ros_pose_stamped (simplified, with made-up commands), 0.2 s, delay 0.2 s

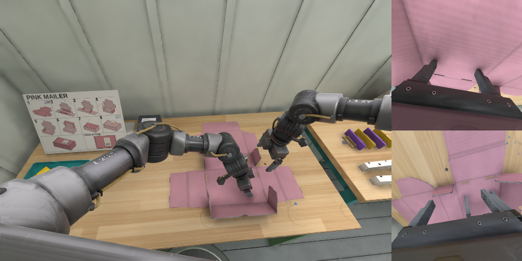R 532 -229 116, 2 10 -100, -98 -20 -3, 110. L 447 -173 18, 9 -42 -90, 98 20 0, 90. Base. Head 8 49. Camera 126 12 715, 65 9 -76, 14 -99 0
right_pose: {position: {x: 0.5320, y: -0.2288, z: 0.1160}, orientation: {x: -0.774, y: 0.631, z: 0.024, w: 0.042}}
right_gripper: {position: 0.1100}
left_pose: {position: {x: 0.4470, y: -0.1732, z: 0.0178}, orientation: {x: 0.618, y: 0.754, z: -0.140, w: 0.171}}
left_gripper: {position: 0.0901}
base: {forward: 0.0000, left: 0.0000, turn_left: 0.000}
head: {pan: 0.138, tilt: 0.861}

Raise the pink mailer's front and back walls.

right_pose: {position: {x: 0.5681, y: -0.2224, z: 0.0598}, orientation: {x: -0.774, y: 0.632, z: 0.033, w: 0.026}}
left_pose: {position: {x: 0.4461, y: -0.1725, z: 0.0099}, orientation: {x: 0.619, y: 0.755, z: -0.137, w: 0.167}}
left_gripper: {position: 0.0903}
base: {forward: -0.0001, left: 0.0000, turn_left: 0.000}
